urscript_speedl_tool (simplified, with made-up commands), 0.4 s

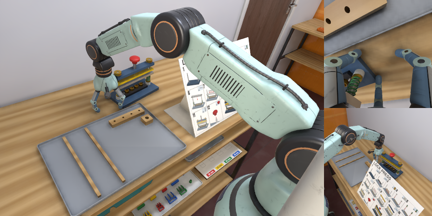R -174 594 721, 4 100 4, -97 3 22, 88, tips 0 -51 147, 45 26 146, -45 28 146. Base. Camera 612, 6 64 77, 100 -9 0

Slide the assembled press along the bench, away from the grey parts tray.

speedl(in_tool([-0.067, -0.043, 0.004, 0.00, 0.00, 0.00]), a=5)
rq_move(92)
set_thumb([0.000, -0.003, 0.000])
set_index([0.000, 0.000, 0.000])
set_middle([0.000, 0.000, 0.000])
set_base([0.000, 0.001, 0.001])
